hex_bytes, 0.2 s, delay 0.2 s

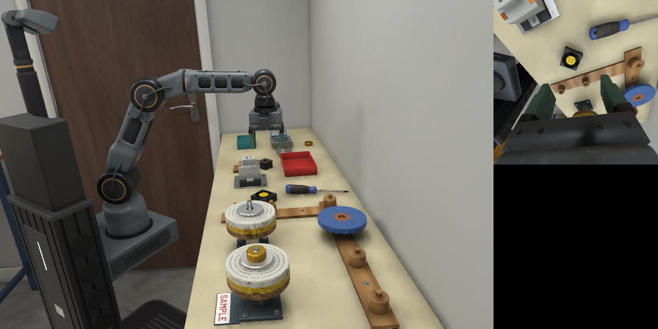R 38 345 1092, 0 100 0, 98 0 -18, 76. Base. Camera 535, -3 35 94, 100 8 0

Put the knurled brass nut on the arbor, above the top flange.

80080080080080080030F80080088A
